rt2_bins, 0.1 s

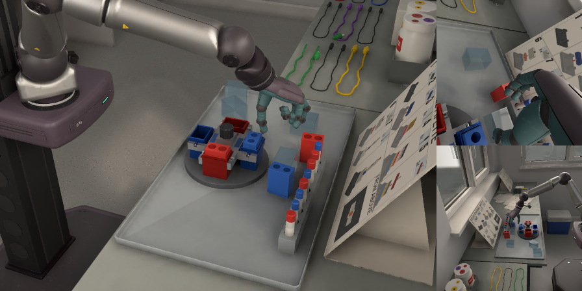R 633 22 114, 0 0 -100, 73 68 0, 56, tips 15 11 124, 24 82 125, 7 82 125, -10 40 66, -21 39 59. Base. Camera 882 -968 778, -30 76 -58, 93 36 -1

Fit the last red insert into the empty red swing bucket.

0 132 130 127 129 128 142 107 128 128 128 128 128 128 128 128 128 128 128 128 128 128 128 128 128 128
